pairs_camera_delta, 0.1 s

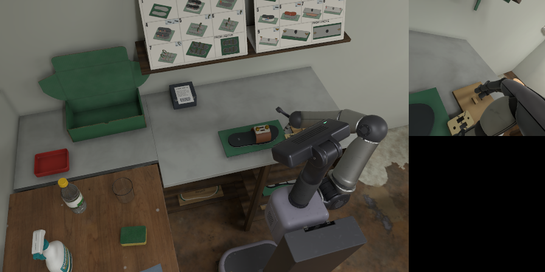R 395 -54 1490, -21 39 90, 76 -51 40, 75, tips 12 -5 104, 20 83 105, 6 83 105, -8 34 55. Base. Camera 1274, 2 -60 -80

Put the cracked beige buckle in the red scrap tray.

position x=+16 y=+6 z=+7 rotation rx=+3.1 ry=-8.6 rz=-7.3 thumb thumb_x=+0 thumb_y=+0 thumb_z=+0 index index_x=+0 index_y=+0 index_z=-1 middle middle_x=+0 middle_y=+0 middle_z=+0 ring ring_x=+0 ring_y=+0 ring_z=+0 | base forward=+0 left=+0 turn_left=+0.0
